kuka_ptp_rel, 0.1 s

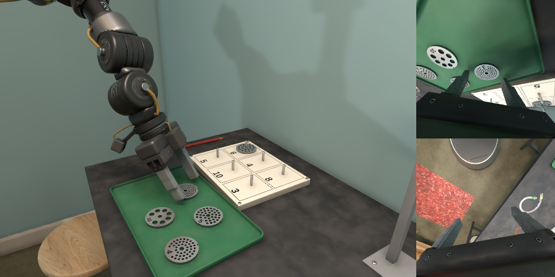R joints 123 -2 -114 95 -62 31 -172, 487 3 219, 0 0 -100, 0 100 0, 110. L joints 3 101 -42 127 -26 -24 110, 368 519 28, 46 0 -89, 0 100 0, 71. Torso joints 687. Camera 569 62 356, -28 86 -42, 95 30 -3

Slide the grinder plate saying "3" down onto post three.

L: PTP_REL {A1 -0.05, A2 -0.23, A3 -0.08, A4 -0.14, A5 0.09, A6 -0.10, A7 -0.19}
L: GRIP(62.7)
